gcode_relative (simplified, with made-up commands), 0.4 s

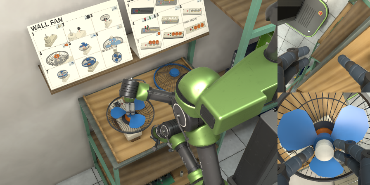R 483 272 1072, -1 1 -100, -91 41 1, 35, tips 0 -27 145, 12 26 146, -12 26 146. L 262 204 998, 1 -22 -98, 85 51 -11, 51, tips 0 35 146, 12 -34 147, -12 -34 146. Base. Camera -407 675 2354, 57 -29 -77, -47 -88 -1

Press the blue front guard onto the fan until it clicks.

T1 G91 G1 X-0.5 Y0.7 Z-0.1 A0.1 B-0.2 C45.9 S31.2
T1 M100 (thumb) 0.0 3.7 0.2
T1 M100 (index) 0.0 -3.9 0.1
T1 M100 (middle) 0.0 -3.8 0.2
T2 G91 G1 X-0.2 Y-0.4 Z0.1 A0.0 B0.0 C0.0 S51.6
